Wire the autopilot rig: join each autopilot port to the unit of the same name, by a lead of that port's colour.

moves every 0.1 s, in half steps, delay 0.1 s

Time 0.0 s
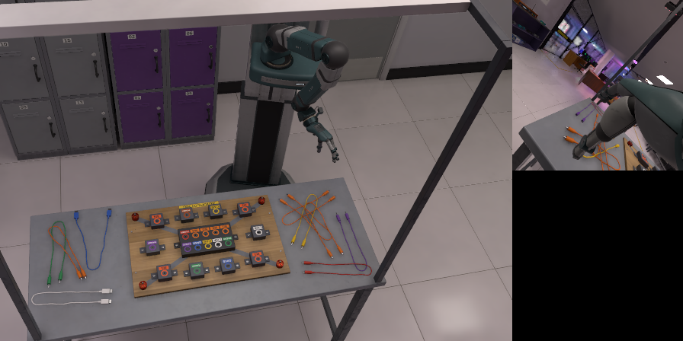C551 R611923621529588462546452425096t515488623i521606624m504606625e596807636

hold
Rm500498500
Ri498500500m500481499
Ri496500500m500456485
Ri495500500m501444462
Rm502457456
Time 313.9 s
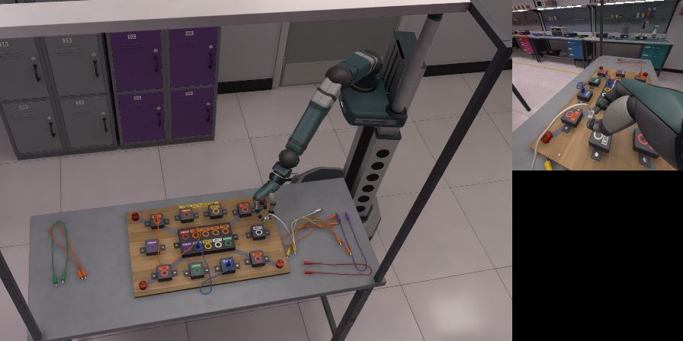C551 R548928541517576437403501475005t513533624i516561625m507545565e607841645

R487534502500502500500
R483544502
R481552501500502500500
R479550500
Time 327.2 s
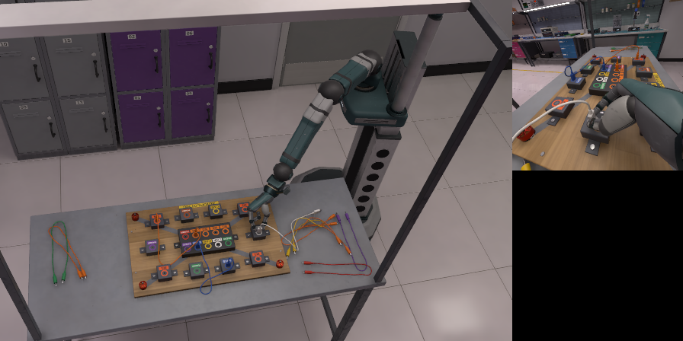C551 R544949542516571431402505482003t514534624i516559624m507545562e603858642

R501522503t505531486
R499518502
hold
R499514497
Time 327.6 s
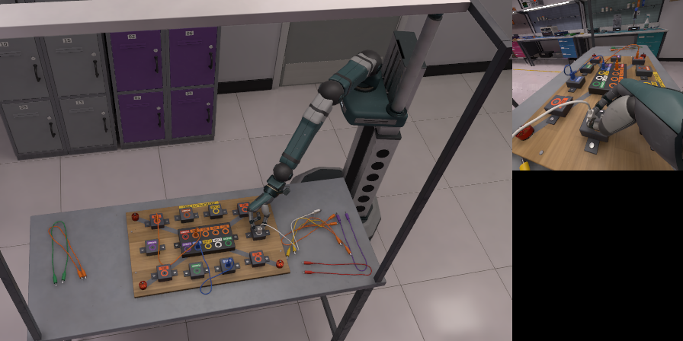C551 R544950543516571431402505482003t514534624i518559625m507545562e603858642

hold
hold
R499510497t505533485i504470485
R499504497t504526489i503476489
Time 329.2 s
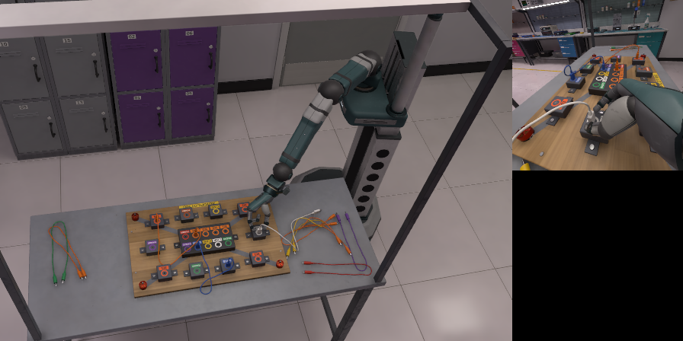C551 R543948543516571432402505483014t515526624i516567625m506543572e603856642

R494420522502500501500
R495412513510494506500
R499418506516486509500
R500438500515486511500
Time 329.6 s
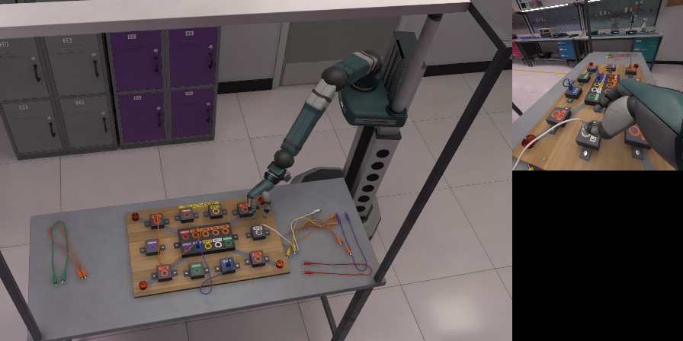C551 R542933548515573434402504482013t515526624i515567625m506543574e604842647

R501462498509490508500
R501482498505494503500
hold
hold
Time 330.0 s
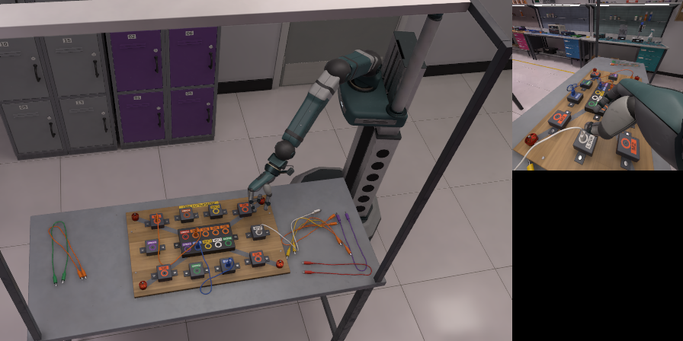C551 R542924549515579441403500475013t515526624i515567625m506543574e605836649

R500500500500500500500
B501500501
B510500504
B525500509
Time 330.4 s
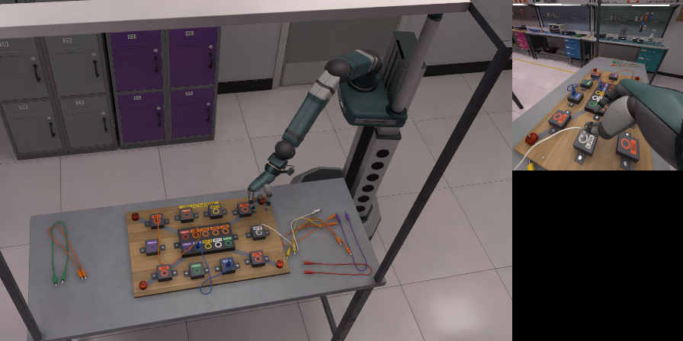C551 R542924548515579441403500475013t515526624i515567625m506543574e605836649

B540501516
B546501521
B544501519
B533501514
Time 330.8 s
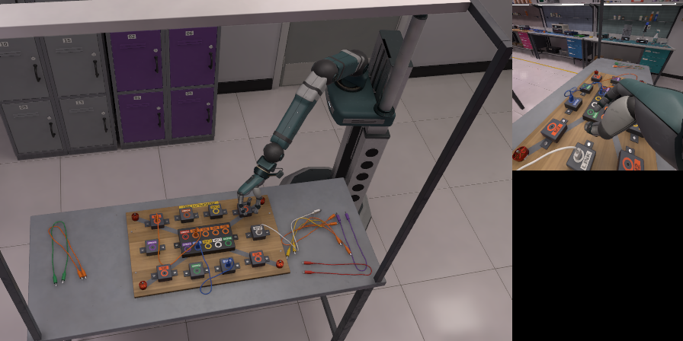C551 R531924543517579442404500471013t515526624i515567625m506543574e593836646

B517501509
B509501502
B515500498
B529500498
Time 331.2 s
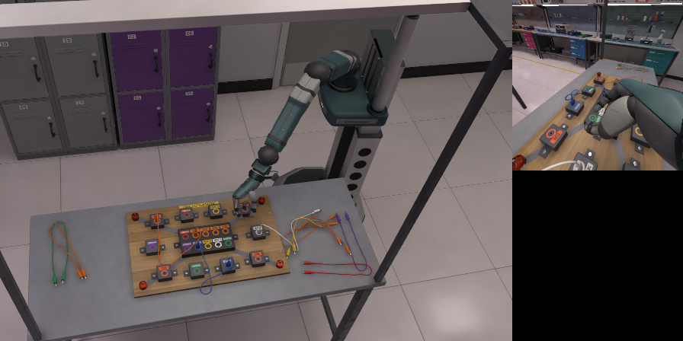C551 R529923539518579442405499469013t515526624i515567625m506543574e586836643

B542500500
B552501501
B559501501
B564500500
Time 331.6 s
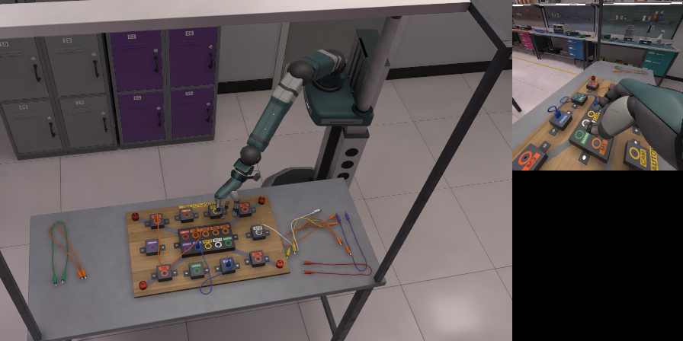C551 R510924537519579442405500469013t515526624i515567625m506543574e570836642

B566500498
B565500500
R503500499 B562500501
B555500501
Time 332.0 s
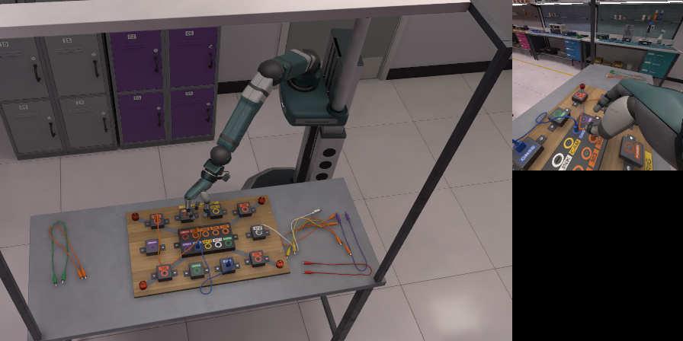C551 R482924534519579442405500469013t515526624i515567625m506543574e543836639

B546500500
B534500500
B522500500
B510500501
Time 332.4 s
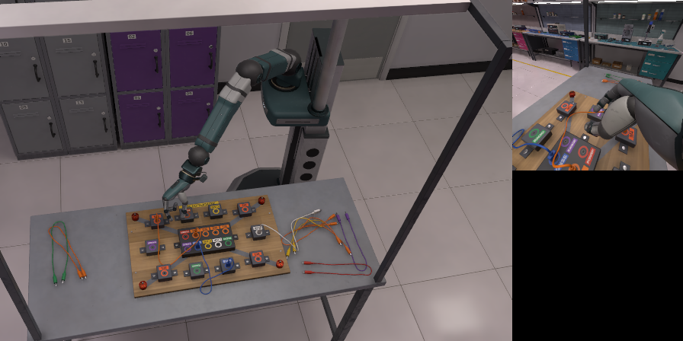C551 R464924532519579442405500469013t515526624i515567625m506543574e523836636

B505500508
B506501521
R500500500 B512501538
R499502497 B517501552
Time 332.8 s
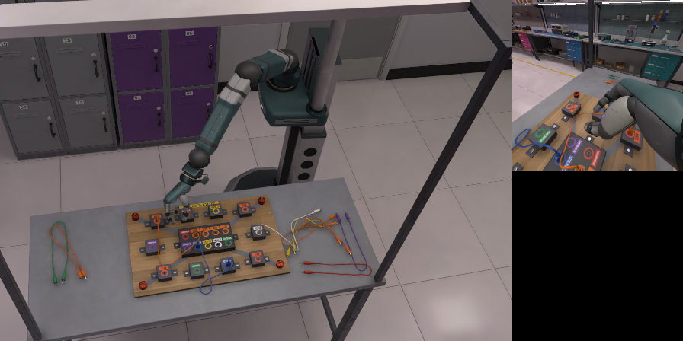C551 R469924527521579443406500465013t515526624i515567625m506543574e521836634

R501500498 B521502562
B524502570
R503500499 B525502572
B524502570
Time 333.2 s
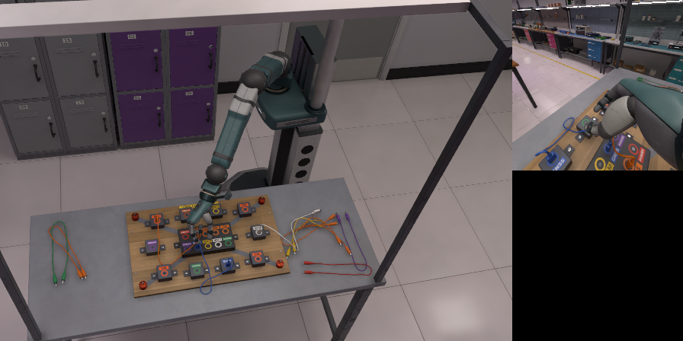C551 R495924508531579448415500448013t515526624i515567625m506543574e526836624

R500500500 B522502566
B520501558
R499498502 B516501547
B511501534
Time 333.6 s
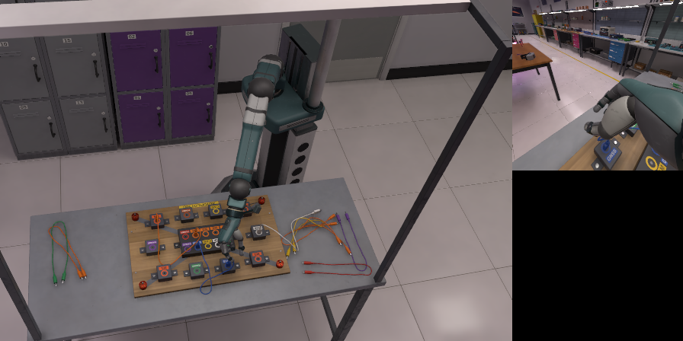C551 R524924494541579455426500433013t515526624i515567625m506543574e533836613

R499500502 B506501519
R501498503
R496500502
R497498501
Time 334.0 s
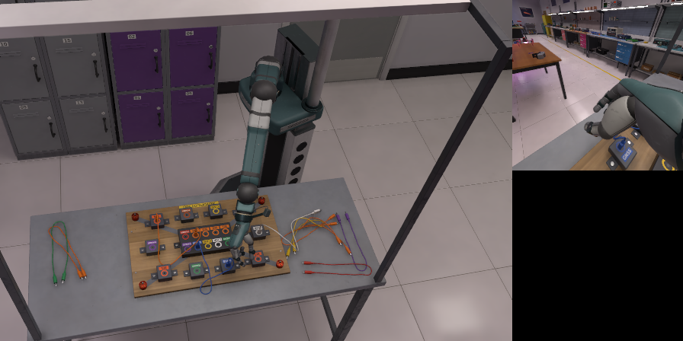C551 R531924492543579457429500430013t515526624i515567625m506543574e535836610

hold
hold
hold
R501500503 B500500500
R509502512501496503500
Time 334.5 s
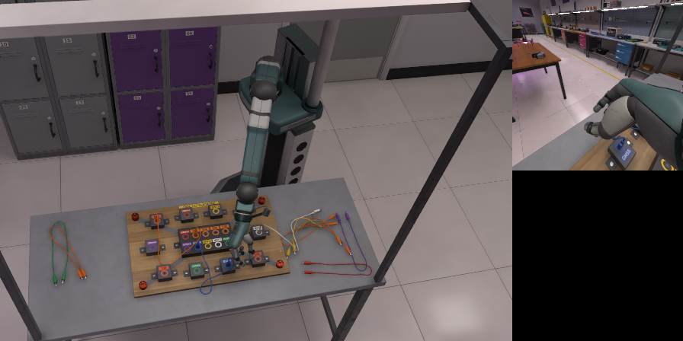C551 R531924492543579456429500430013t515526624i515567625m506543574e535836610

R521504524501492505500
R539508544504486509500
R554510562506480513500
R563510574509476517500
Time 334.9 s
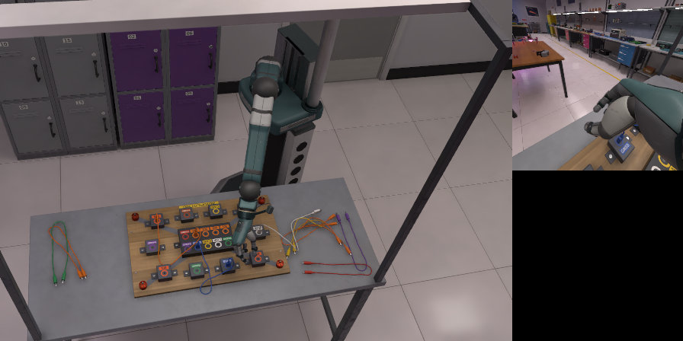C551 R535925497542582460433498426013t515526624i515567625m506543574e537832612

R567510579509474517500
R570508578509474517500
R572504579507472516500
R574504580506470517500
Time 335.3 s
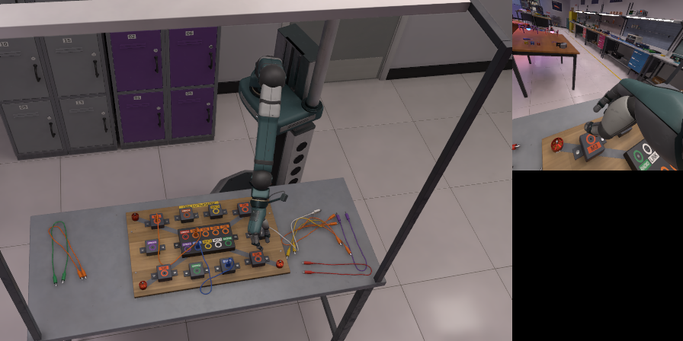C551 R548927513537588471447495415013t515526624i515567625m506543574e542823618

R574504580506470517500
R575502578507470516500
R575502578507468516500
R573502577506468517500
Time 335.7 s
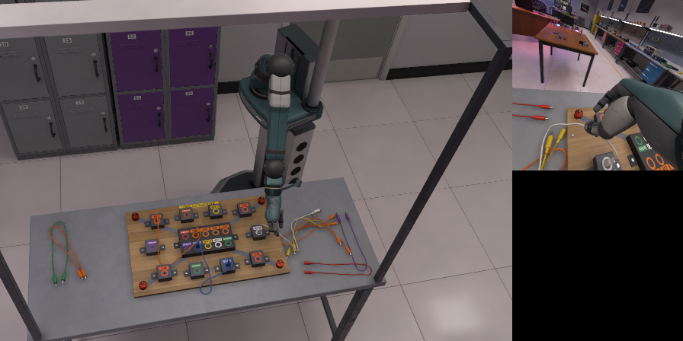C551 R562928530531593482467493406013t515526624i515567625m506543574e548815624

R573500577506468517500
R571500576505468515500
R571500576505466515500
R568500574504466516500
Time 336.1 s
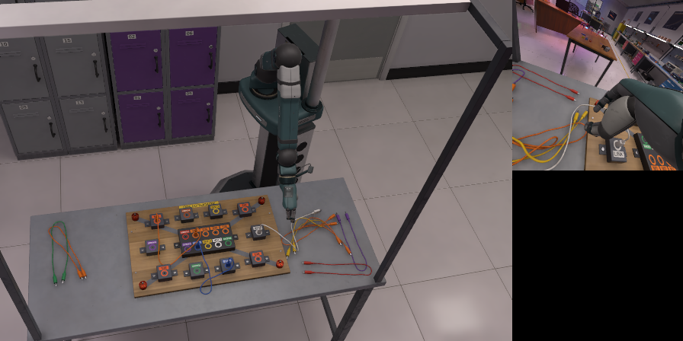C551 R576929547522597491491493401013t515526624i515567625m506543574e554809631

R567502572504466514500
R567508572502468513500
R565518571502466513500
R564534570502466513500
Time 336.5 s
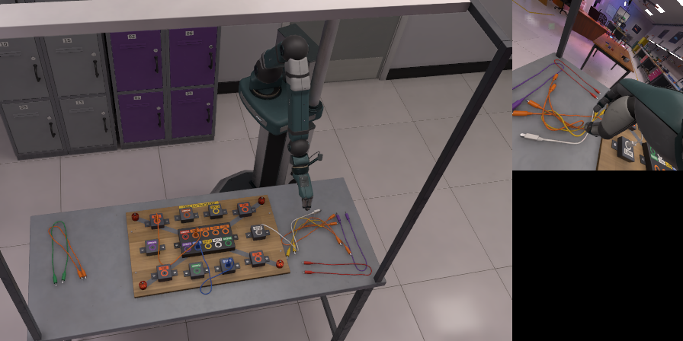C551 R589930563512599497515495401013t515526624i515567625m506543574e560805637

R561548566502466513500
R556562563500470512500
R549568554499474509500
R534574536501482505500
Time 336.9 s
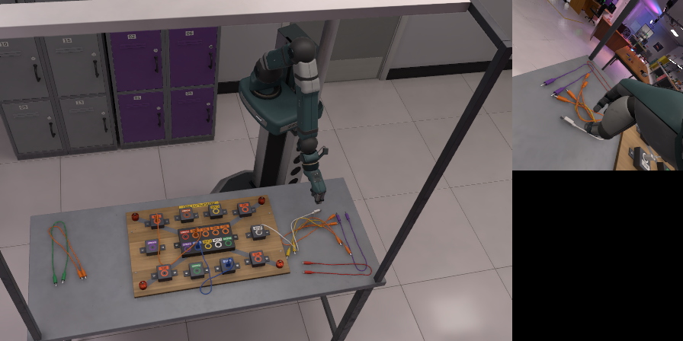C551 R600939576503600500539498408013t515526624i515567625m506543574e568808637

R519572518501490503500
R508554507
R502534504
R501516503
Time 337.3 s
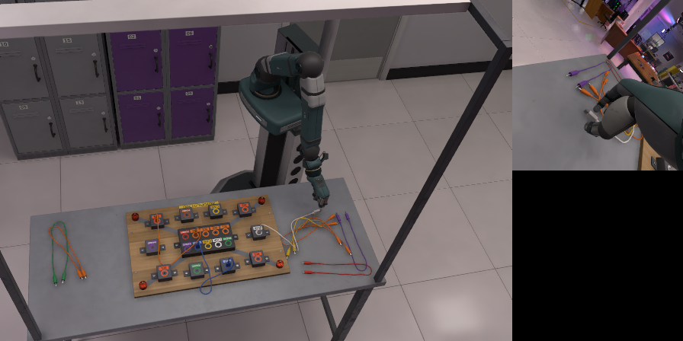C551 R604953581500600500547500412013t515526624i515567625m506543574e575817630

hold
hold
hold
R497500482501506498500t500502500
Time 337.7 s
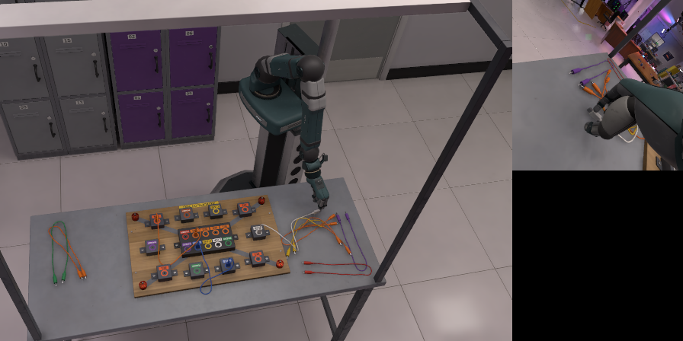C551 R605955581500600500547500412013t515526624i515567625m506543574e575819628

R495502465503512495500t500506499i500495499m500500499
R495508465503512495500t500501500i500499500m500501500
R495514476502508497500t500505499i500495499m500500499
R496518491t500499501i500502501m500500501
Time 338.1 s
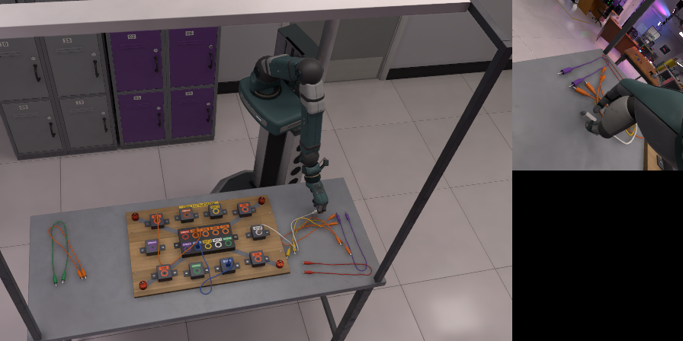C551 R604956576503600501541500409009t515530624i515565625m506543573e574820626

R498518496t500503500i500498500m499500500
R498516499t500500501i500499501m500500501
R500512500t500503499i500497499
R500506500t500499500i500499500
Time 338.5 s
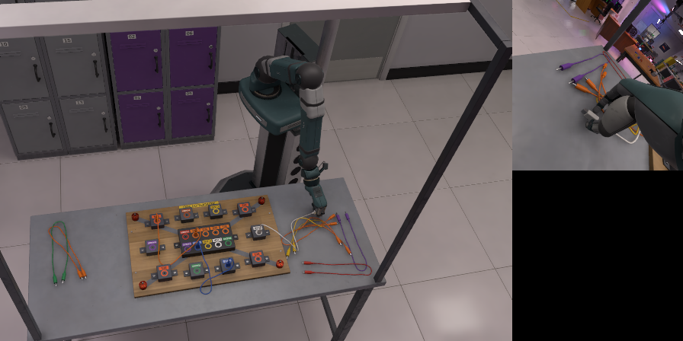C551 R604960575503600502540500408007t515531624i516564625m506543574e575824624

Rt500499500
hold
Rt500502500i500499500
Rt500507498i500494498m500500498
Rt501511497i501490497m500500497
Rt501510497m500500497
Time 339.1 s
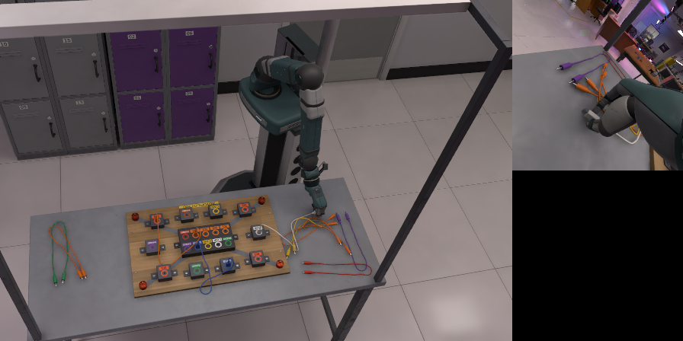C551 R604961575503600501540500408002t515535623i516560624m506543573e575824624

Rm500500497
Rm500500497
Rm500500497
Ri501494498m500500497
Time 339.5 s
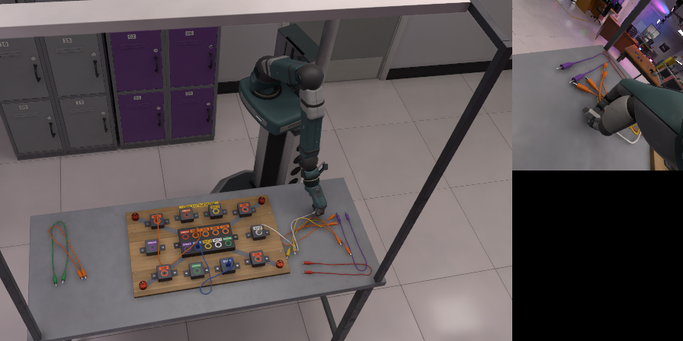C551 R604961575503600502540500408000t516537623i516558624m507543569e575824624

Rm500500497
R499496502m500500497
R501480503m500500497
R504464509
R513468533500494500500
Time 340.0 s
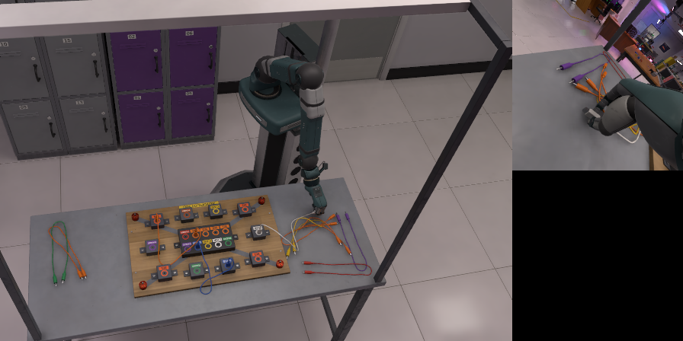C551 R604959575503600502540500408000t516537623i516557623m507543565e575823624

R524484558500488500500m500501498
R532496572500484500500
R534500573500484500500
R529508566500486500500
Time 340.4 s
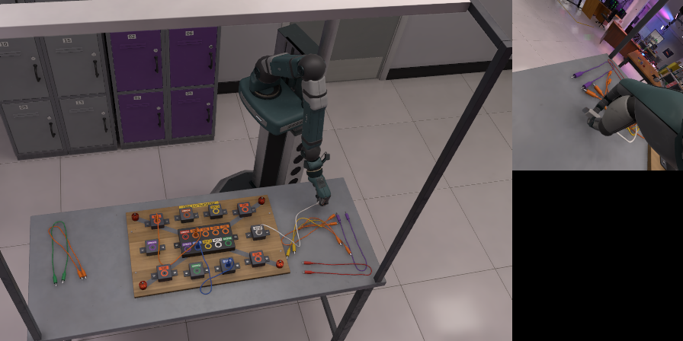C551 R608955585503600501546500411000t516537623i516557623m507544563e577818630

R524516554500490500500
R517526531501494498500
R507528511
R502518504
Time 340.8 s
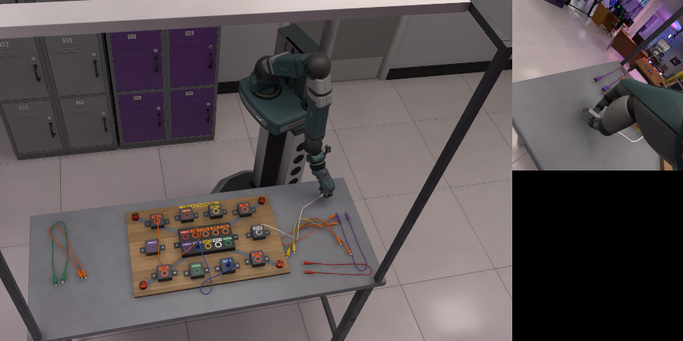C551 R613958596503600501553500415000t516537623i516557623m507544563e582819632

hold
R500500500
hold
hold
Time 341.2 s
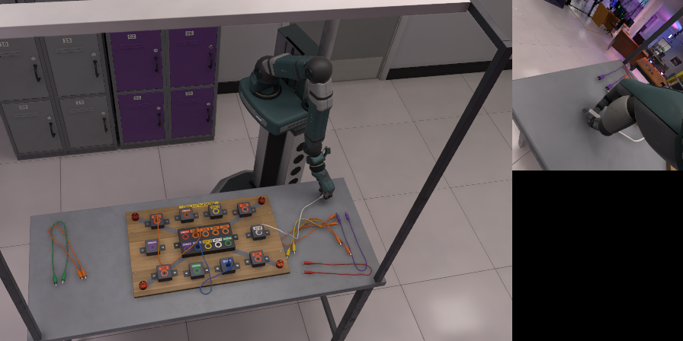C551 R613960596503600502553500415000t516537623i516557623m507544563e583821631

hold
R500498496504512493500
R502498489508524486500
R502500485509530480500
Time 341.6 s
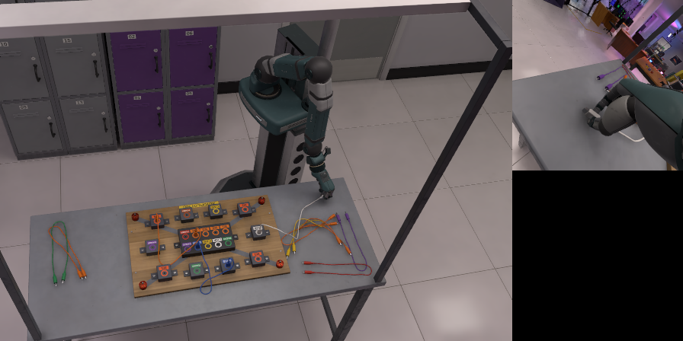C551 R613960596505600503551500414000t516537623i516557623m507544563e583821631

R502500485509532480500
R501500487508530479500
R498500487506530478500
R495502488504530477500
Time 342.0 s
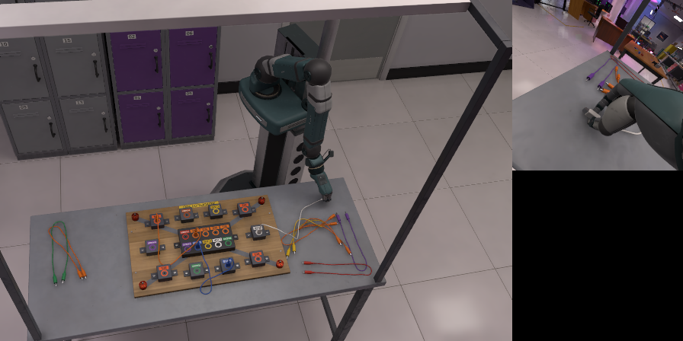C551 R614960593520598506530500405000t516537623i516557623m507544563e582823629

R496502486504528477500
R497502489502528476500
R497502489501528475500
R494502490500526472500
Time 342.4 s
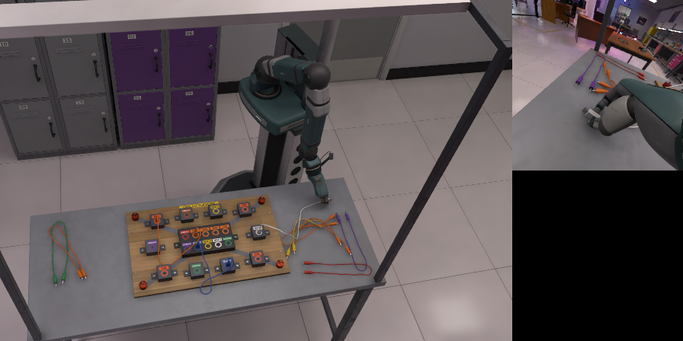C551 R614960590538592503510500400000t516537623i516557623m507544563e582826626

R494502490500526472500
R493504491498524471500
R493504491497522470500
R492506493497522470500
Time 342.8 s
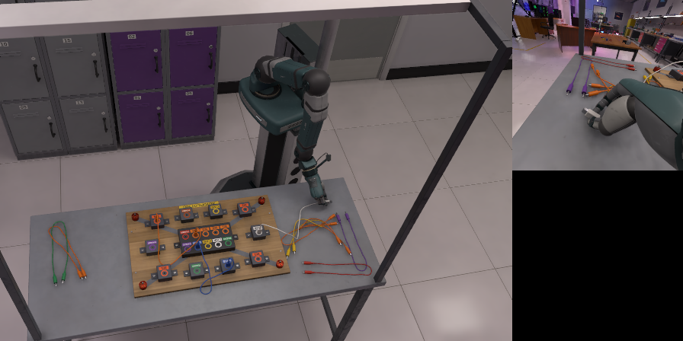C551 R614960588556583495491500400000t516537623i516557623m507544563e583831623

R492508493495520469500
R494508494493518468500
R494510494491516467500
R494512494490516466500
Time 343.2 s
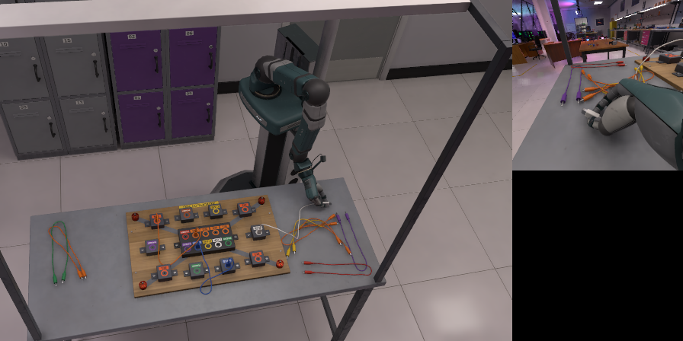C551 R613961586571568482476500403000t516537623i516557623m507544562e584839619

R495512497490514466500
R495512497487512467500
R495512497488510470500
R497510498493506480500
